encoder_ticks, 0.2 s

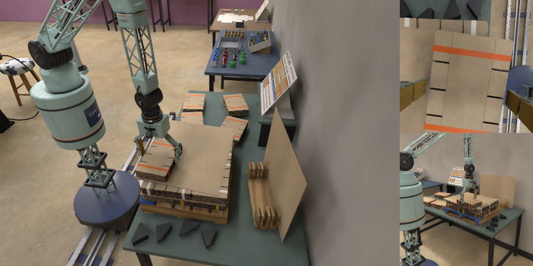R joints 21 50 128 2 2 73, 580 -210 224, 0 0 -100, -99 10 0, 172. Torso joints 344. Base. Camera 939 -1007 1055, -15 76 -63, 99 17 -3
2286,2622,3503,2070,2067,2878,172,344,0,0,2048

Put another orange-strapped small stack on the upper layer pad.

2282,2595,3508,2032,2089,2920,172,344,0,0,2048
